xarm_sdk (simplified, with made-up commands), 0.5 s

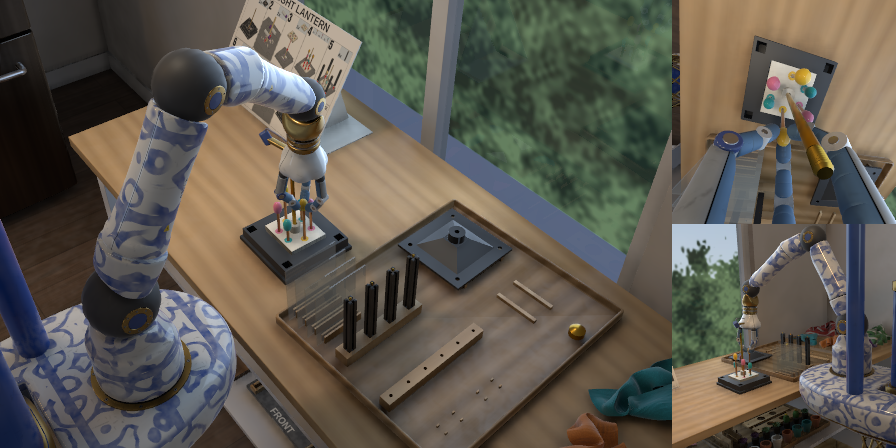R 482 135 146, 3 9 -100, 97 -25 0, 11, tips 0 -14 146, 11 6 146, -12 7 146. Base. Camera -152 -791 1135, 45 58 -68, 79 -61 0
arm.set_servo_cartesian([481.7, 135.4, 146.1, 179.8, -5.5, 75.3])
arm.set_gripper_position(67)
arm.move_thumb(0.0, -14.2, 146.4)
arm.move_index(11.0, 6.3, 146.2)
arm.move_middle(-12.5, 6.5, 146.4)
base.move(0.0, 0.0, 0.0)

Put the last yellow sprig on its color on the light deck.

arm.set_servo_cartesian([483.2, 137.3, 141.1, 179.7, -5.4, 75.3])
arm.set_gripper_position(0)
arm.move_thumb(0.0, -6.2, 142.4)
arm.move_index(3.0, 0.2, 141.2)
arm.move_middle(-1.4, 0.6, 140.4)
base.move(0.0, 0.1, 0.0)
